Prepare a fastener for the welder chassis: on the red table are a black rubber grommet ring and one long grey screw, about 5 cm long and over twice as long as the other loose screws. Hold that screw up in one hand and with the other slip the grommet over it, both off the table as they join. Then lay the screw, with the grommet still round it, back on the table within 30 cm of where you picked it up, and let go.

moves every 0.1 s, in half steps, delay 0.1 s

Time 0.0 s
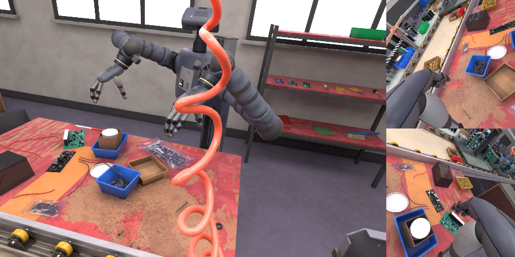C527 R424579470500600500415500447096t515488623i521606624m504606625r487607622l472604602e413532558 L502574407500600500585500553096t515512623i521394624m504394625r487393622l472396602e578581432

hold
R500496500 L500496500
R500488500e500488500 L500488500e500488500
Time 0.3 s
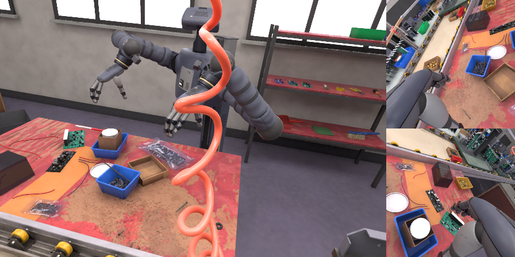C527 R424579470500600500415500447096t515488623i521606624m504606625r487607622l472604602e413532558 L502574407500600500585500553096t515512623i521394624m504394625r487393622l472396602e578580432

R500476500e500476500 L500476500e500478500
R501466501e500466500 L501466501e500468500
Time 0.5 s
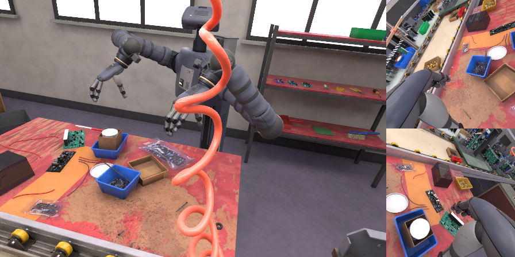C527 R424577470500600500415500447096t515488623i521606624m504606625r487607622l472604602e413531558 L502572406500600500585500553096t515512623i521394624m504394625r487393622l472396602e578579432

R501458501e500460500 L500458503e500458500
R500448500e501454501 L499448501e500448497
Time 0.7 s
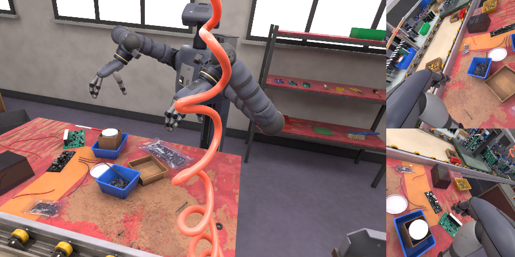C527 R424571470500600500415500447096t515488623i521606624m504606625r487607622l472604602e413525558 L502567407500600500585500553096t515512623i521394624m504394625r487393622l472396602e578573432

R499452501e501456501 L500452500e500452497
R499462501e500462500 L500462500e500462500
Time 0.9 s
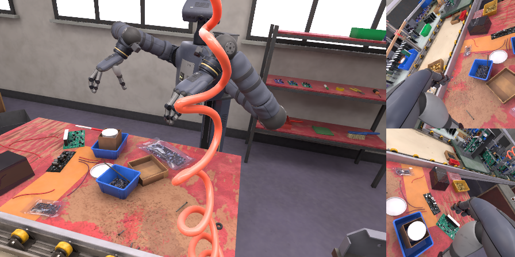C527 R424566470500600500415500447096t515488623i521606624m504606625r487607622l472604602e413520558 L502561407500600500585500553096t515512623i521394624m504394625r487393622l472396602e578568432

R500464500e500462500 L500464500e500464500
R500464500e500462500 L500464500e500464500
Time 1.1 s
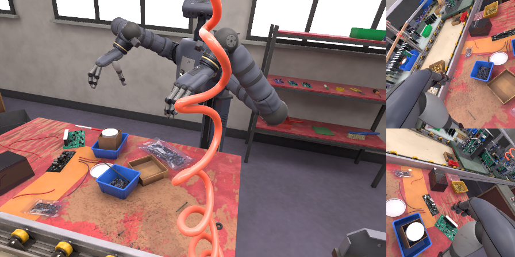C527 R424562470500600500415500447096t515488623i521606624m504606625r487607622l472604602e413516558 L502557407500600500585500553096t515512623i521394624m504394625r487393622l472396602e578564432

R500460500e500462500 L501460501e500462500
R500460500e500462500 L501460501e500462500
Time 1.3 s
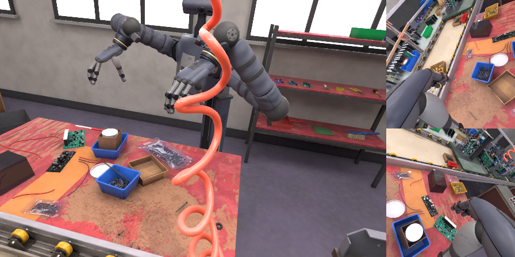C527 R424559470500600500415500447096t515488623i521606624m504606625r487607622l472604602e413514558 L502554406500600500585500553096t515512623i521394624m504394625r487393622l472396602e578562432

R500462500e500464500 L499462501e500462500
R500464500e500464500 L499466501e500464500
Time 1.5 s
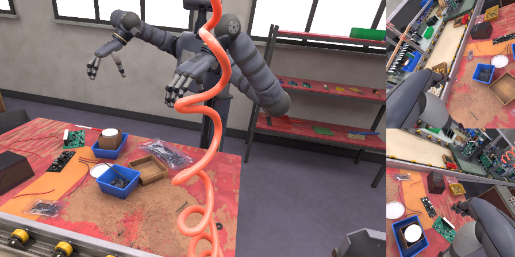C527 R424554470500600500415500447096t515488623i521606624m504606625r487607622l472604602e413508558 L502549407500600500585500553096t515512623i521394624m504394625r487393622l472396602e578555432

R499466501e499464501 L500466500e500466500
R499464501e499464501 L500462500e500464500
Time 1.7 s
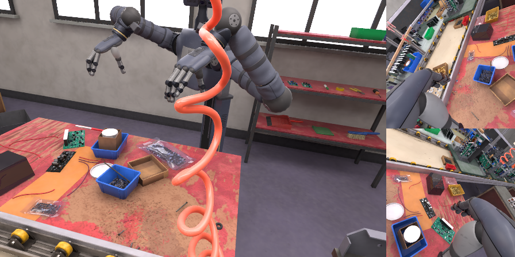C527 R424550470500600500415500447096t515488623i521606624m504606625r487607622l472604602e413504558 L502545407500600500585500553096t515512623i521394624m504394625r487393622l472396602e578552432

R501464501e499464499 L500462500e500464500
R501460501e500460500 L500460500e500460500
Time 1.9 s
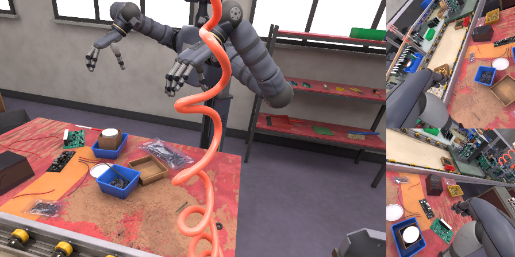C527 R424546470500600500415500447096t515488623i521606624m504606625r487607622l472604602e413500558 L502541407500600500585500553096t515512623i521394624m504394625r487393622l472396602e578547432

R500458500e500458500 L500460500e500460500
R500458500e500458500 L501458501e500458500
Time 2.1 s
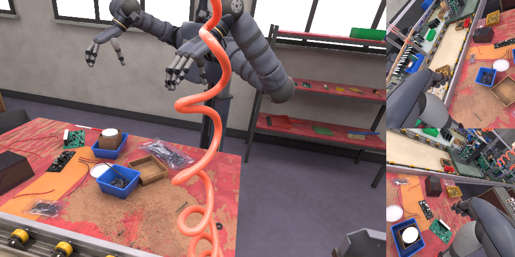C527 R424542470500600500415500447096t515488623i521606624m504606625r487607622l472604602e413498558 L502537406500600500585500553096t515512623i521394624m504394625r487393622l472396602e578545432

R500458500e500460500 L500458503e500458500
R500462500e500462500 L499462501e500462500
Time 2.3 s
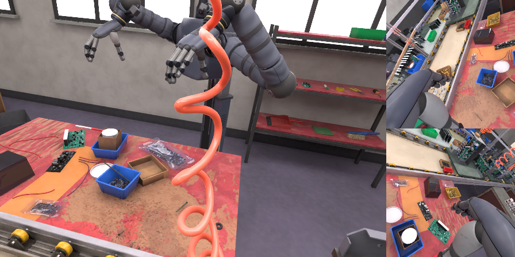C527 R424537470500600500415500447096t515488623i521606624m504606625r487607622l472604602e413491558 L502532407500600500585500553096t515512623i521394624m504394625r487393622l472396602e578538432

R500468500e499464499 L500468500e500468503
R500480500e497472500 L500478500e500480503
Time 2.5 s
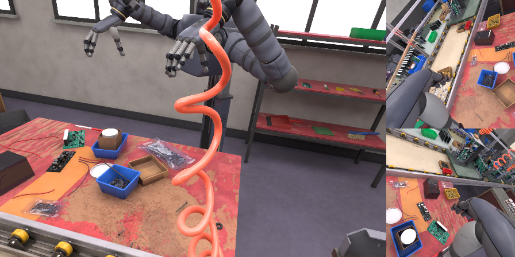C527 R424533470500600500415500447096t515488623i521606624m504606625r487607622l472604602e413487558 L502528407500600500585500553096t515512623i521394624m504394625r487393622l472396602e578535432

R500490500
R499498501
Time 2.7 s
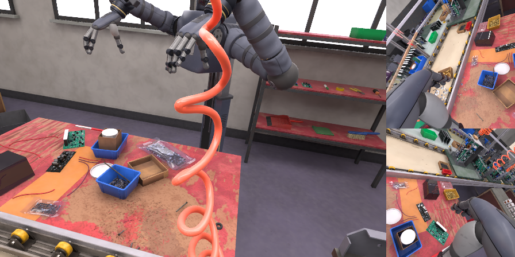C527 R424532470500600500415500447096t515488623i521606624m504606625r487607622l472604602e413485558 L502527407500600500585500553096t515512623i521394624m504394625r487393622l472396602e578534432

hold
hold
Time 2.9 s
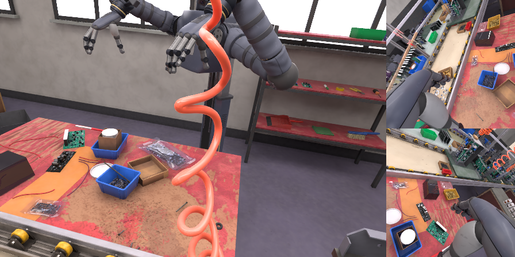C527 R424532470500600500415500447096t515488623i521606624m504606625r487607622l472604602e413485558 L502527407500600500585500553096t515512623i521394624m504394625r487393622l472396602e578534432

R501498501
hold
Li499500500m500505500r500501500
Li497500500m500529496r500518501l500505503
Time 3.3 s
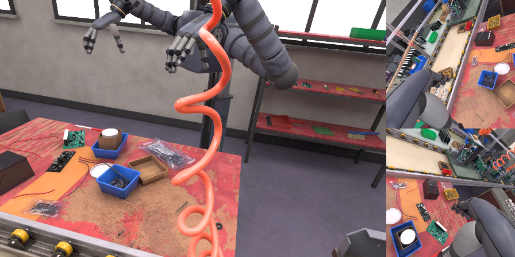C527 R424532470500600500415500447096t515488623i521606624m504606625r487607622l472604602e413485558 L502527407500600500585500553096t515512623i521394624m504394625r487393622l472396602e578534432

Li495500500m501554477r501547490l503533506
Li495500500m502554460r502563461l507560489
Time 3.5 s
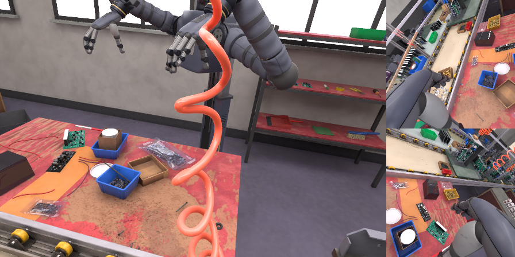C527 R424532470500600500415500447096t515488623i521606624m504606625r487607622l472604602e413485558 L502527407500600500585500553096t515512623i520394624m504402625r487397622l472396603e578534432

Lm502533455r502546449l507559461
Lm501512470r501520456l502532454
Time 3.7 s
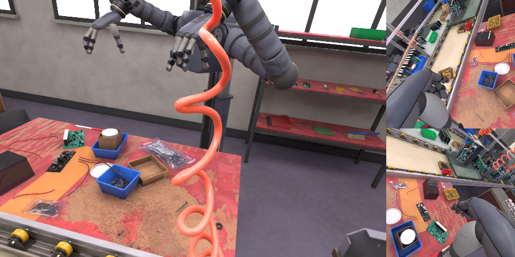C527 R424532470500600500415500447096t515488623i521606624m504606625r487607622l472604602e413485558 L502527407500600500585500553074t515512623i516395624m505451596r489451600l477443603e578534432

Lm500501488l501507468
Lm500501496r501501493l501499490
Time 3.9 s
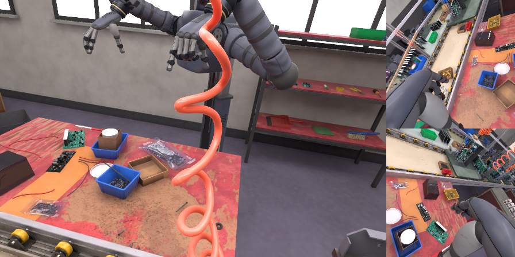C527 R424532470500600500415500447096t515488623i521606624m504606625r487607622l472604602e413485558 L502527407500600500585500553072t515512623i515395624m506456577r489459571l478462567e578534432

Lr501500498l501500498
Lr501500499l501500498
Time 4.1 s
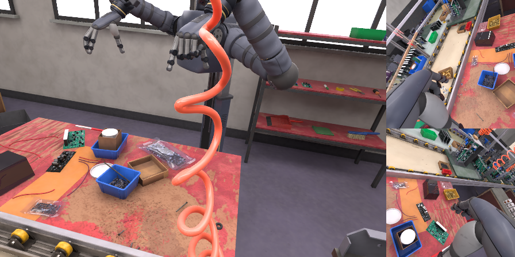C527 R424532470500600500415500447096t515488623i521606624m504606625r487607622l472604602e413485558 L502527407500600500585500553072t515512623i515395624m506457575r490460567l479462562e578534432

Lr500500499
Rm500497500
Ri498500500m500480498r500487501l500497502 Ll500500499
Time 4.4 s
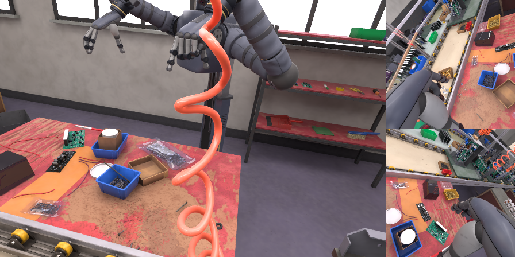C527 R424532470500600500415500447096t515488623i521606624m504606625r487607622l472604602e413485558 L502527407500600500585500553072t515512623i515395624m506457575r490460566l479461561e578534432

Ri496500500m501453483r500460494l502476507
Ri495500500m502443459r502439468l506444494
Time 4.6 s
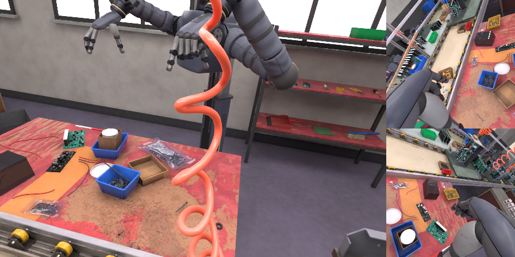C527 R424532470500600500415500447092t515488623i519606624m504584622r487591622l472598605e413485558 L502527407500600500585500553072t515512623i515395624m506457575r490460566l479461560e578534432

Ri496500500m502459454r503448450l507438465
Rm501483466r502474452l505460454
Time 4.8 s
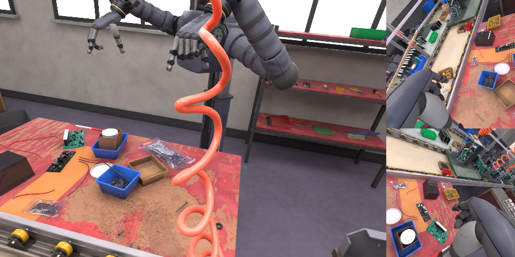C527 R424532470500600500415500447073t515488623i516605624m505547590r489546594l477550598e413485558 L502527407500600500585500553072t515512623i515395624m506457575r490460566l479461560e578534432

Rm501497485r501494473l502489463
Rl500500487
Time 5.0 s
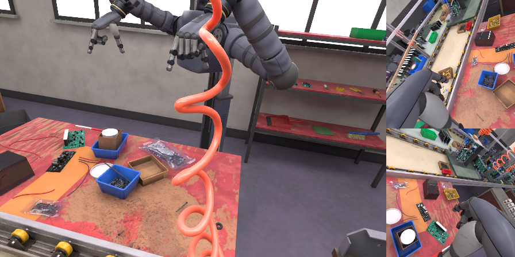C527 R424532470500600500415500447072t515488623i516605624m506544577r490540572l479537569e413485558 L502527407500600500585500553072t515512623i515395624m506457575r490460566l479461560e578534432

Rl501500497
Rr500500499l501500498
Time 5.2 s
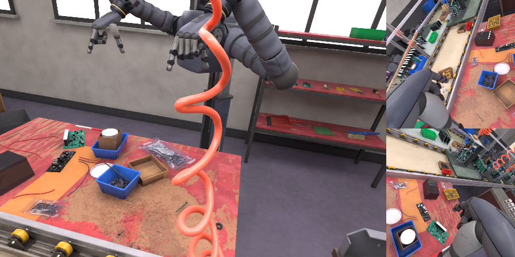C527 R424532470500600500415500447072t515488623i515605624m506544575r490540566l479539560e413485558 L502527407500600500585500553072t515512623i515395624m506457575r490460566l479461560e578534432

Rl500501497
hold
Lt500498500i500504501
L504512496500498500500t500490501i500515501
L510528487500496500500t500488501i500517498
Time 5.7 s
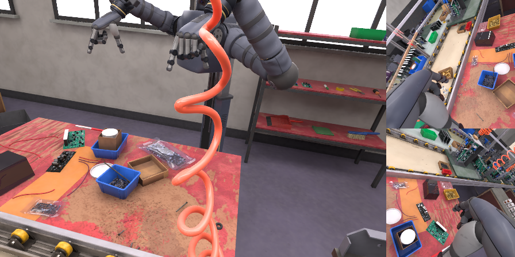C527 R424532470500600500415500447072t515488623i515605624m506544575r490540566l478539560e413485558 L502527406500600500585500553069t515511623i515397624m506457575r490460566l479461560e578535433

L520548478500494500500t500487499i500514494
L527566468500490500500t500488494i501513483
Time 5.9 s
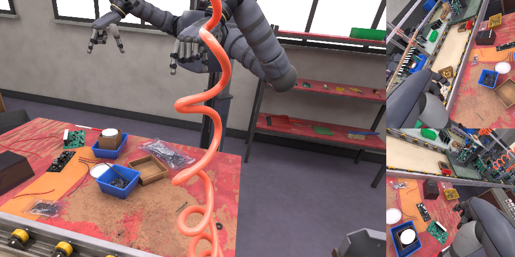C527 R424532470500600500415500447072t515488623i515605624m506544575r490540566l478539560e413485558 L503531405500600500584500555053t515502624i515411624m506457575r490460566l479461560e578540434

L532582464500488500500t500487486i501511485
L533590460500488500500t501488484i501510489
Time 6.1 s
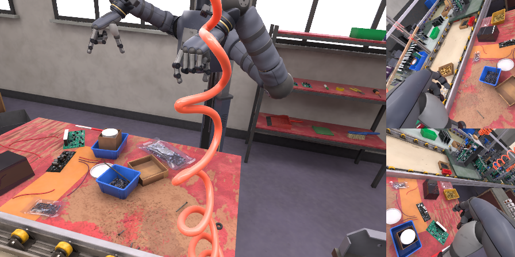C527 R424532470500600500415500447072t515488623i515605624m506544575r490540566l478539560e413485558 L506539401500600500581500558041t515494621i516419614m506457575r490460566l479461560e578549438

L535592458499488499500t501489488i500503497
L537592458499486499500i500505500e513552548
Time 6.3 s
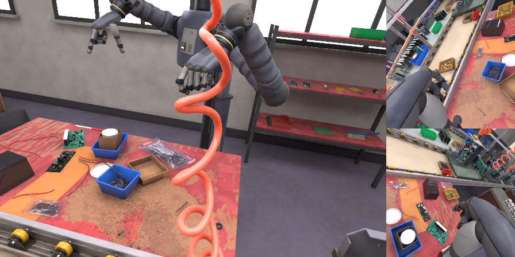C527 R424532470500600500415500447072t515488623i515605624m506544575r490540566l478539560e413485558 L510549396500600501579500562030t516486610i516425607m506457575r490460566l479461560e578556443

L537594458499486499500t500497498
L537594458499486499500t500496499i500502500
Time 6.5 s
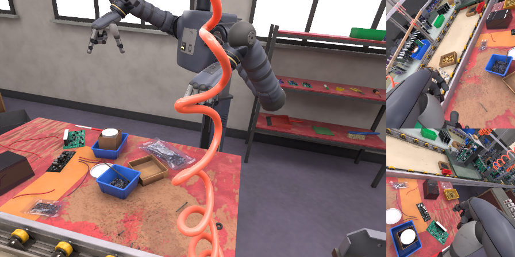C527 R424532470500600500415500447072t515488623i515605624m506544575r490540566l478539560e413485558 L514559392500600500575500566025t516482607i516426608m506457575r490460566l479461560e580561448

L535594458500488500500t500492498i501506497m500500498r500500498l500499498
L535594458500488500500t500496500i500501500m500499500r500500499l500500499
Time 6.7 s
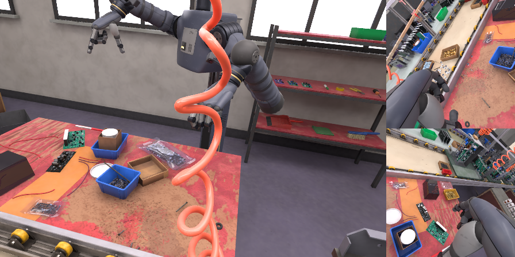C527 R424532470500600500415500447072t515488623i515605624m506544575r490540566l478539560e413485558 L518570387500600501572500569023t516480606i517428608m506457575r490460566l479461560e580565453

L535592458497486500500t500496499i501507498m500500499l500500499
L535592458497486500500t500503501i499498502
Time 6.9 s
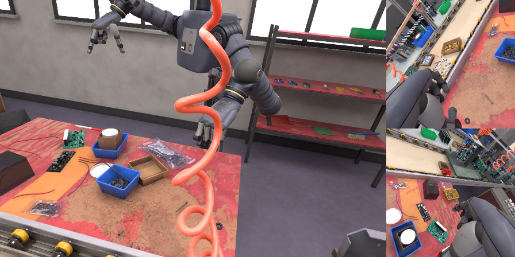C527 R424532470500600500415500447072t515488623i515605624m506544575r490540566l478539560e413485558 L522580382500600501569500573017t516476606i517431607m506456574r490460565l478461559e580568456

L535594458500486500500t501501501i500498501m500500501r500500501l500500501
L536594460500488500500m500500501
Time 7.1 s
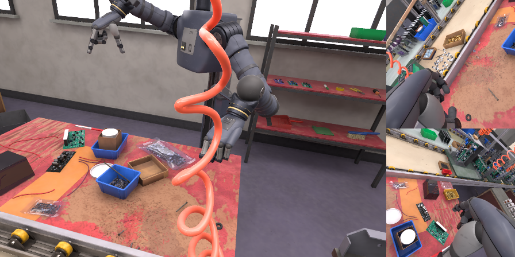C527 R424532470500600500415500447072t515488623i515605624m506544575r490540566l478539560e413485558 L526590378500600500565500576017t516476606i517432607m506457573r490460565l478461559e580571459

L533592462499488499500
L527592468499490499500
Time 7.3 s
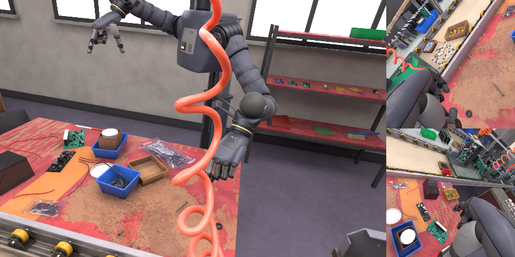C527 R424532470500600500415500447072t515488623i515605624m506544575r490540566l478539560e413485558 L530601373500600501561500579019t517477607i517429608m506457574r490460566l478461560e578573460

L516588479497494500500
L509582489497496500500
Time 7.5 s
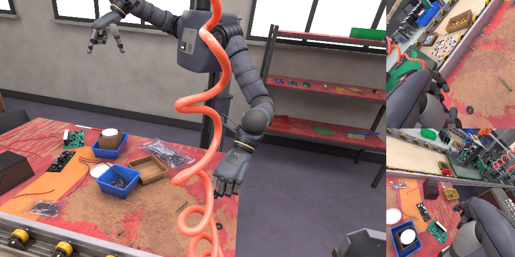C527 R424532470500600500415500447072t515488623i515605624m506544575r490540566l478539560e413485558 L532611370500600501559499581019t517477607i517429608m506457574r490460566l478461560e577575461

L503566497
L500546500
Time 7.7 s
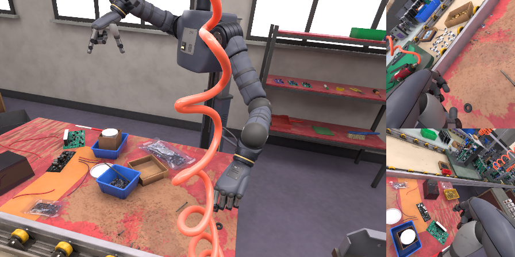C527 R424532470500600500415500447072t515488623i515605624m506544575r490540566l478539560e413485558 L533620369500600500558500582019t517477607i517429608m506457574r490460566l478461560e575576462

L500524500
L500508500
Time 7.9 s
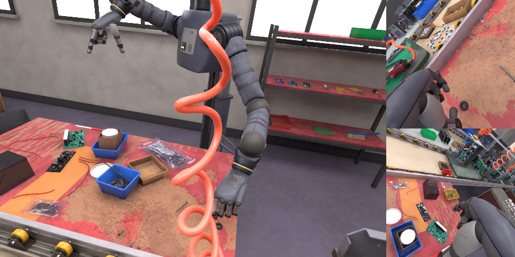C527 R424532470500600500415500447072t515488623i515605624m506544575r490540566l478539560e413485558 L533624369500600500558500582019t517477607i517429608m506457574r490460566l478461560e574577462

hold
hold
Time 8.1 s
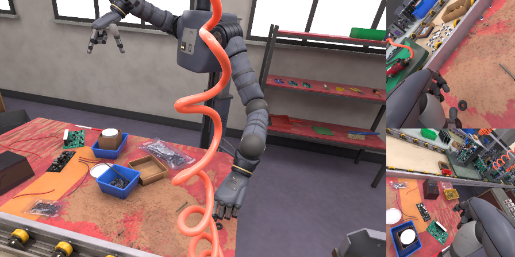C527 R424532470500600500415500447072t515488623i515605624m506544575r490540566l478539560e413485558 L533624369500600500558500582019t517477607i517429608m506457574r490460566l478461560e574577462

hold
L500516500
L500534500
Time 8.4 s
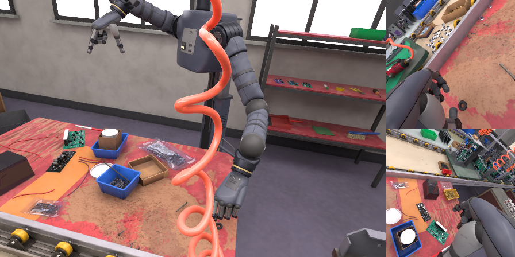C527 R424532470500600500415500447072t515488623i515605624m506544575r490540566l478539560e413485558 L533624369500600500558500582019t517477607i517429608m506457574r490460566l478461560e574577462

L500544500
L501544499
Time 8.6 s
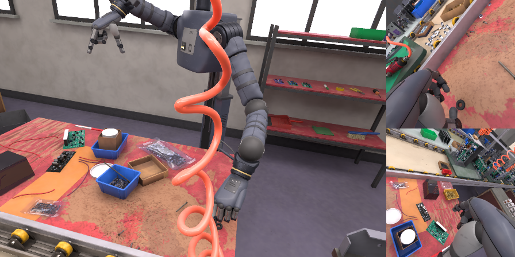C527 R424532470500600500415500447072t515488623i515605624m506544575r490540566l478539560e413485558 L533629369500600500558500582019t517477607i517429608m506457574r490460566l478461560e572578463

L500536500
L500528500
